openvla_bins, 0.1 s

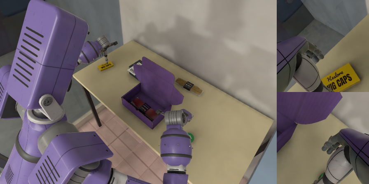R 213 163 889, 3 63 78, 69 -57 44, 80, tips 14 -1 125, 21 94 126, 4 95 126, -13 95 122. L -252 -250 1252, 2 64 77, 53 64 -55, 80, tips 15 1 125, 21 -94 125, 4 -94 125, -12 -95 122. Base. Camera 893, -2 -63 -77

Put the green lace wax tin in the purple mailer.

142 137 124 127 127 129 212 128 128 128 128 128 128 128 128 128 128 128 128 128 128 128 128 128 128 213 128 128 128 128 128 128 128 128 128 128 128 128 128 128 128
